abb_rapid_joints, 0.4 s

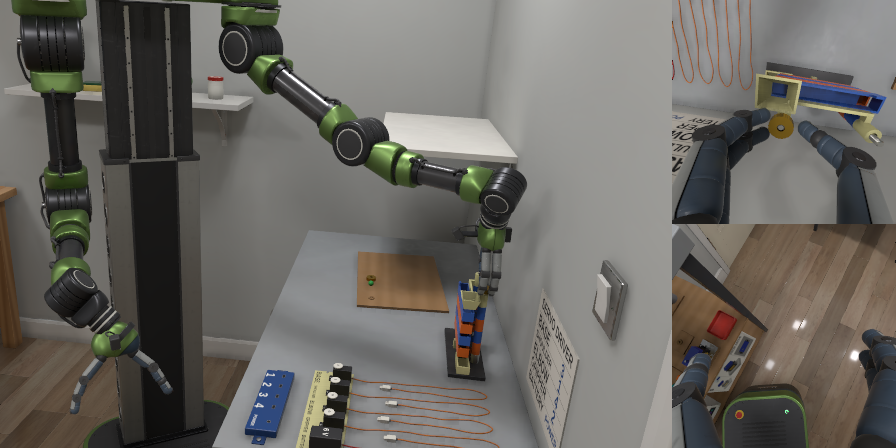R joints 4 -12 95 47 -65 61, 488 -168 810, 50 0 -87, 0 -100 0, 126, tips 0 -88 137, 12 87 139, -12 87 139. L joints 30 56 33 -32 -106 -64, 621 586 1004, 7 -4 -100, -86 50 -8, 30, tips 0 24 146, 12 -23 147, -12 -23 146. Torso joints 715. Base. Camera 1577 -265 1556, -84 42 -33, 43 90 5
T_ROB_R: MoveAbsJ [3.6,-11.9,95.1,47.0,-65.3,61.5], vmax, fine, tool0;
T_ROB_R: g_MoveTo 126.1;
T_ROB_R: Set_thumb [0.0,-88.1,137.5];
T_ROB_R: Set_index [11.5,86.5,138.7];
T_ROB_R: Set_middle [-11.5,87.1,138.6];
T_ROB_L: MoveAbsJ [30.0,56.2,32.6,-31.5,-105.6,-63.8], vmax, fine, tool0;
T_ROB_L: g_MoveTo 30.2;
T_ROB_L: Set_thumb [0.0,24.2,145.7];
T_ROB_L: Set_index [11.5,-23.1,146.6];
T_ROB_L: Set_middle [-11.5,-23.0,146.4];
Set_torso [714.8];
Set_base [0.0,0.0,0.0];

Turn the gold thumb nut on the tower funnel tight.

T_ROB_R: Set_thumb [0.0,-88.5,137.2];
T_ROB_R: Set_index [11.5,86.7,139.0];
T_ROB_R: Set_middle [-11.5,87.6,137.9];
T_ROB_L: MoveAbsJ [29.8,54.4,36.0,-33.0,-103.0,-71.2], vmax, fine, tool0;
T_ROB_L: g_MoveTo 4.8;
T_ROB_L: Set_thumb [0.0,12.7,142.2];
T_ROB_L: Set_index [11.5,-14.6,144.7];
T_ROB_L: Set_middle [-11.5,-14.9,144.6];
Set_base [0.0,-0.1,0.0];
